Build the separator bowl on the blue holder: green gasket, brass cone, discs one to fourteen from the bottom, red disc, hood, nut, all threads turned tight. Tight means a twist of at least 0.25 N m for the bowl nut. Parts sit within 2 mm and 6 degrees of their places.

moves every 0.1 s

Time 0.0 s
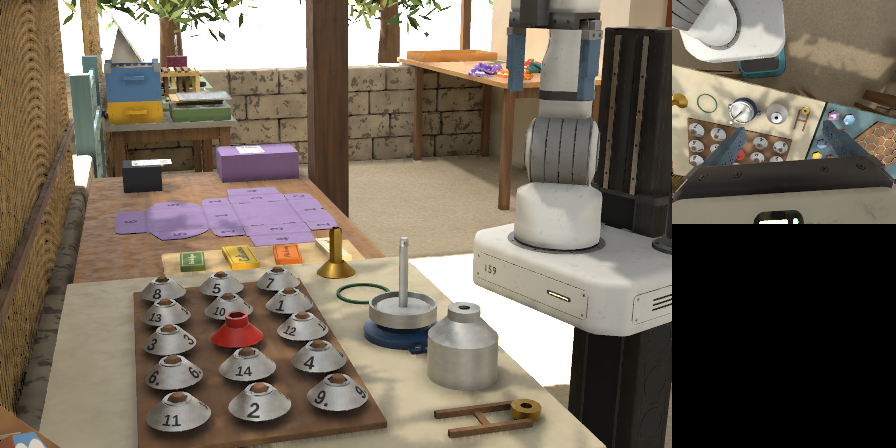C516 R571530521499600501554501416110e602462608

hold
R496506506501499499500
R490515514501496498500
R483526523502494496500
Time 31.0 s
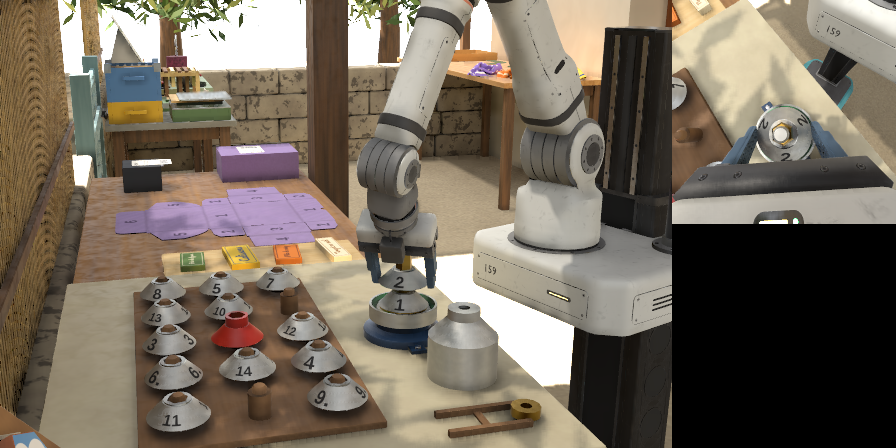C516 R528607555514587548596500471076e558477561

R500522500
R500514500500500500513
R500507500
R500502500
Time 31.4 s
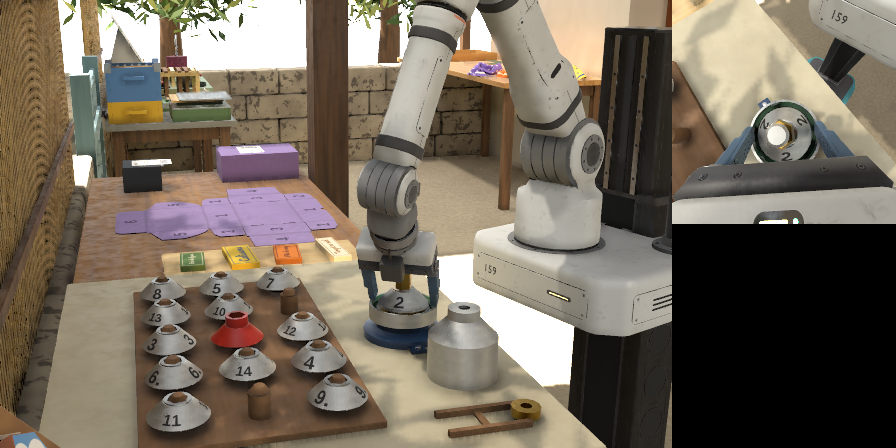C516 R528612555514587548596500471089e554480557

hold
hold
hold
R499486500
R496470499500499500500
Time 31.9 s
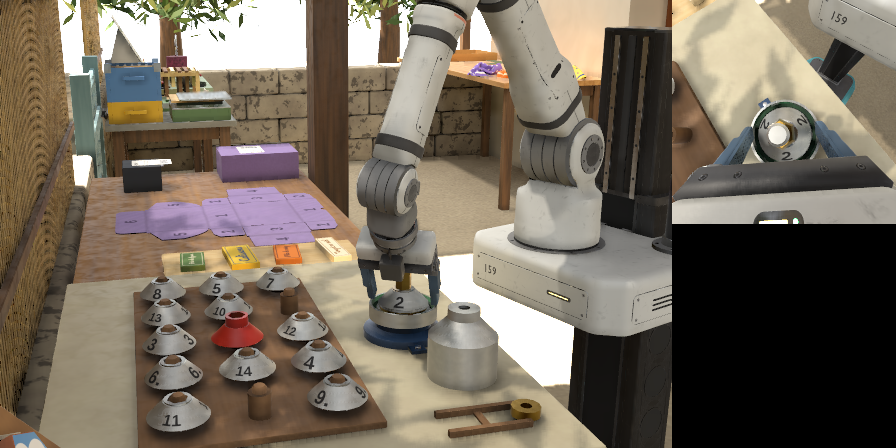C516 R528610555514587548596500471089e555479558

R491457498500497500500
R484452496500496500500
R476454494500495500500
R468462492500493500500
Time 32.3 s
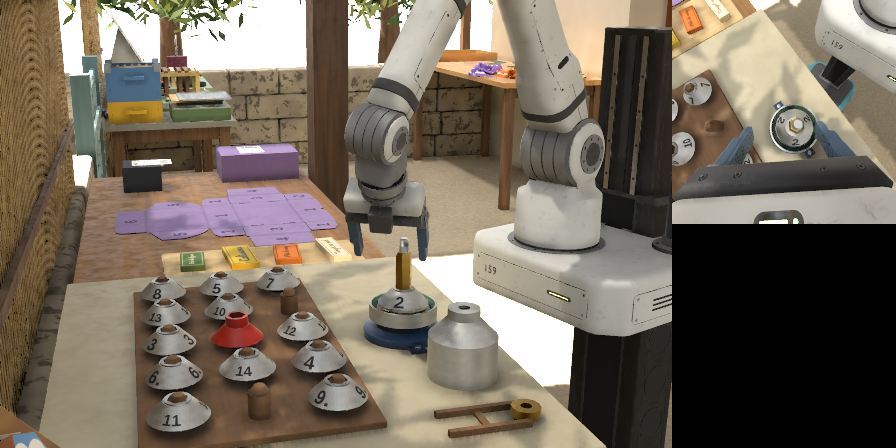C516 R521591553511587548597500476089e563472566

R458481490500491500500
R449500488500489500500
R446513487501488500500
R446518486501488500500
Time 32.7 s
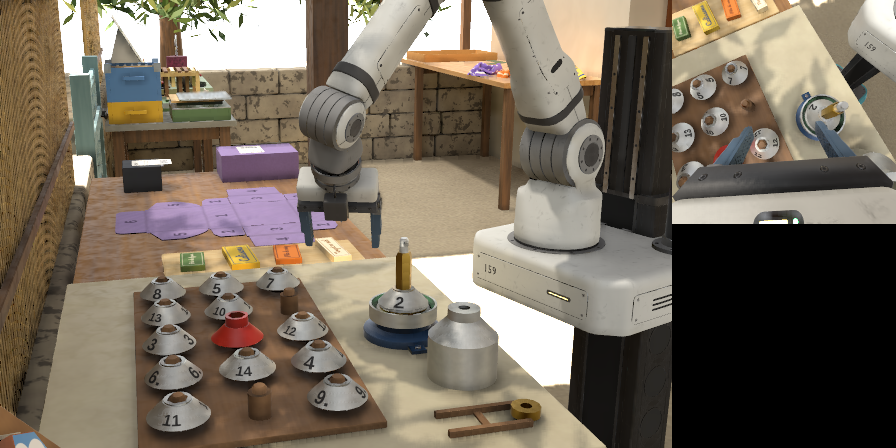C516 R501588549505587550600500491089e555477563

R447519486500488500500
R446519487500488501500
R446519487500488501500
R447519486500488501500
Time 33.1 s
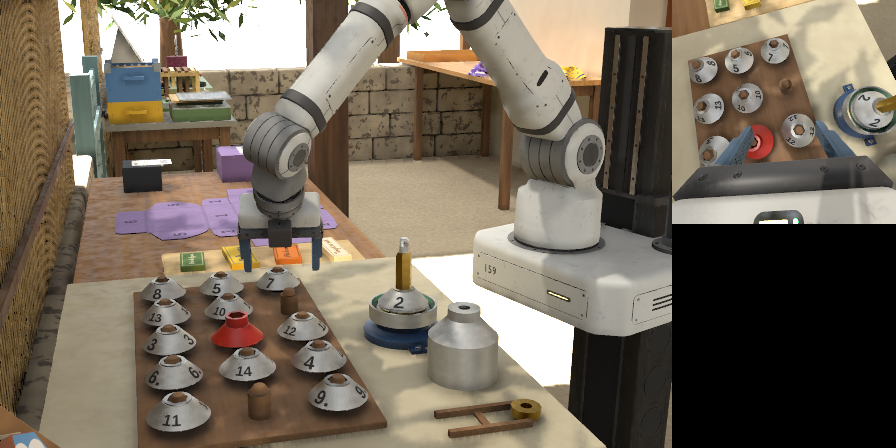C516 R479596543496586550600500508089e542489556

R447519486499488501500
R446519487499488501500
R446519487500487501500
R448519486500488501500
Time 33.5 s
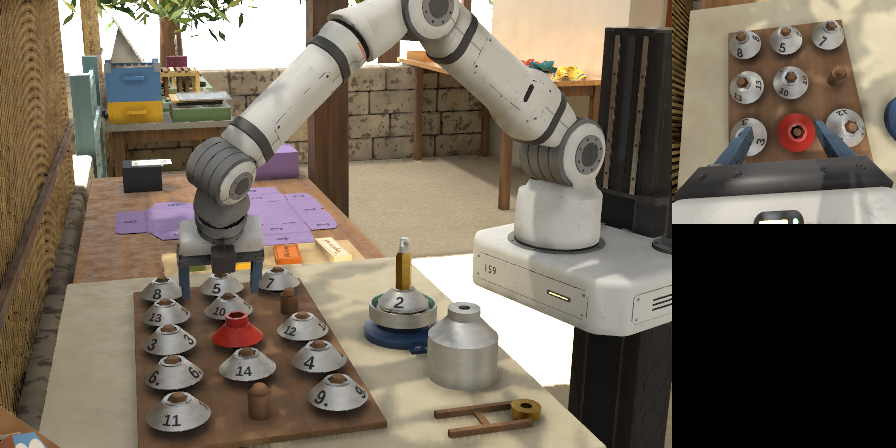C516 R456604538488587549597500525089e530503552

R454518488500489500500
R462517491500491500500
R477516494499494501500
R491514497
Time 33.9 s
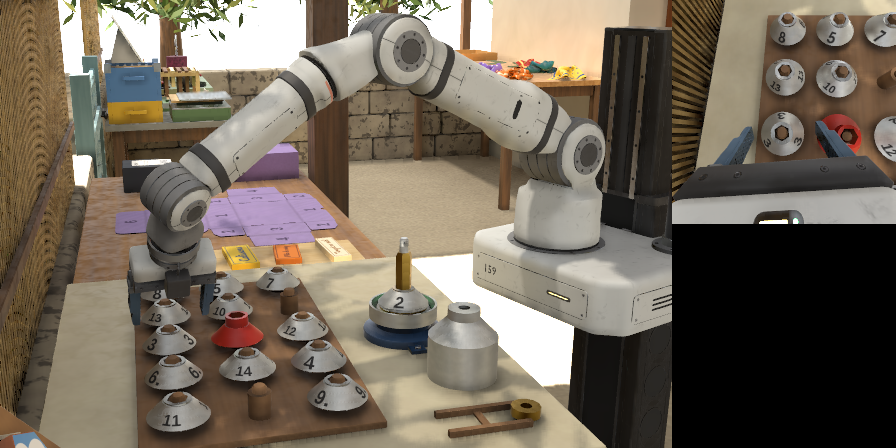C516 R440611534482587547593499537089e522517549

hold
R500503500
hold
hold
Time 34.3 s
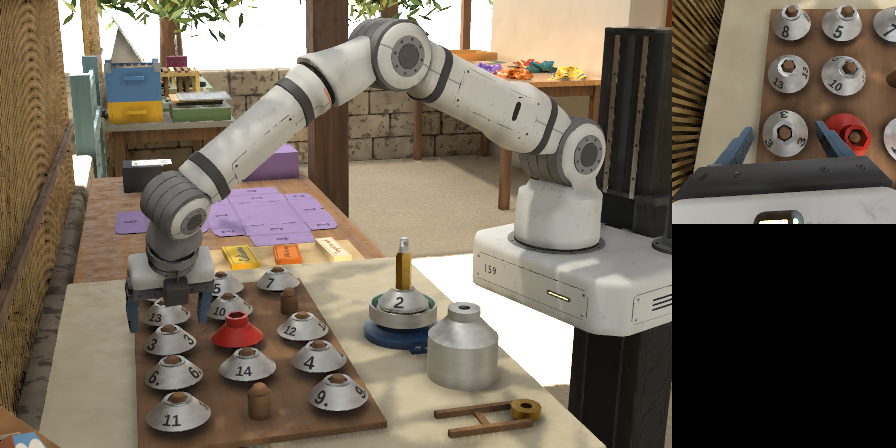C516 R440613534481587546593500537089e521518549

R500510501500502500500
R499519501500504500500
R499521501500504500500
R500515500
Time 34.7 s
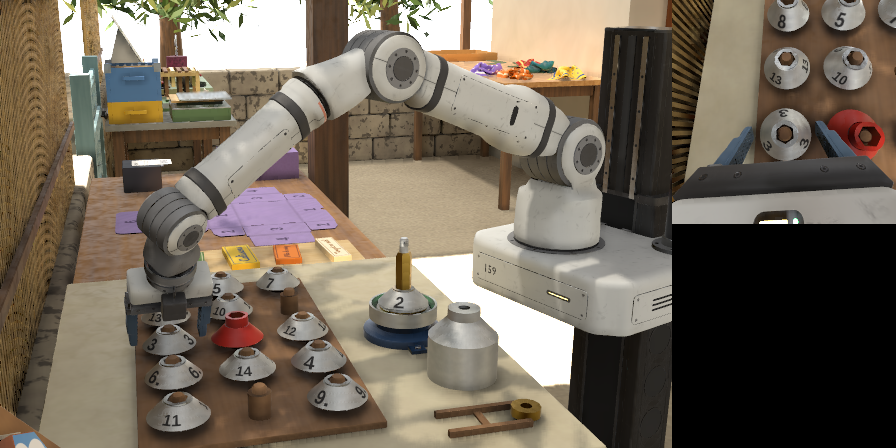C516 R440619534483587547594500533089e519523548

R501508500
hold
hold
R500499500500500500477
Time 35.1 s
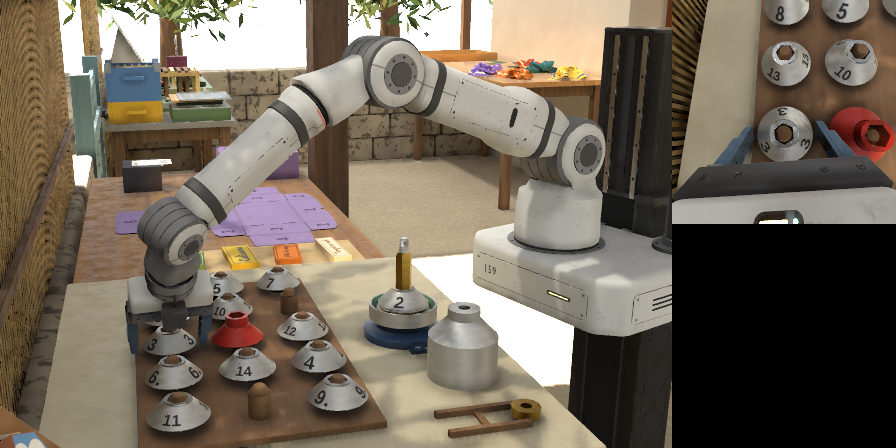C516 R440621534483587547594500533089e519524548

hold
hold
hold
hold
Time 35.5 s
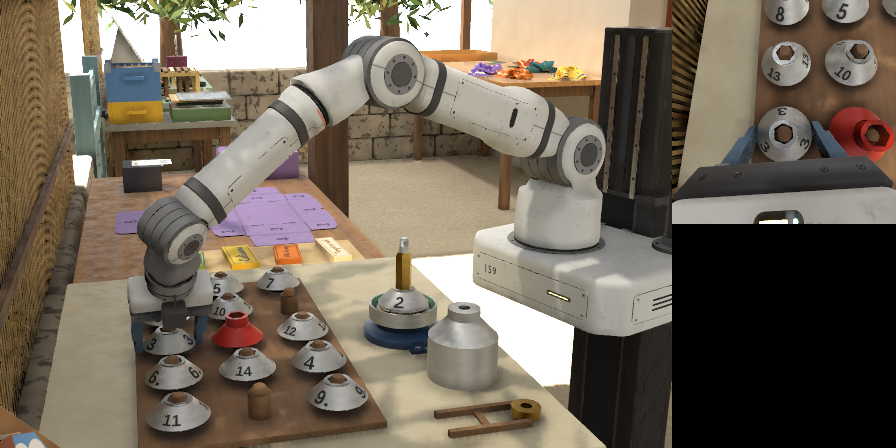C516 R440621534483587547594500533076e519524548

hold
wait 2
R501485501
R504470501
R520464505500504500500
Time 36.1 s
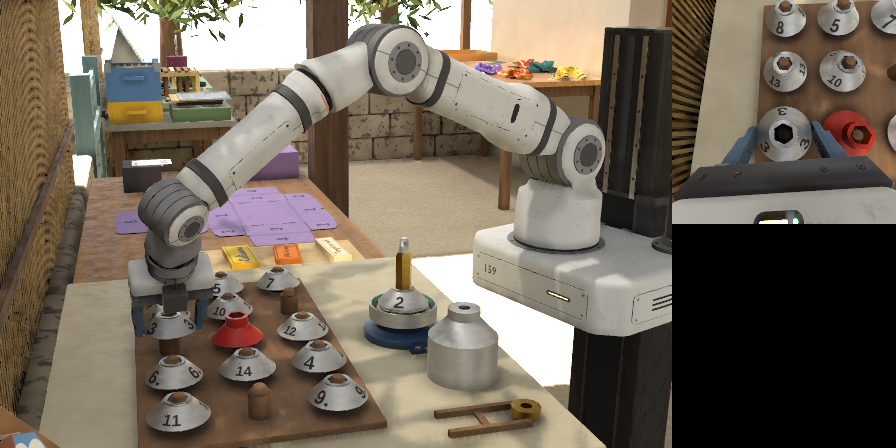C516 R441613534483587547595501533076e520520549

R537467509500508500500
R548473512501510500500
R554478513501511499500
R556481514500511499500
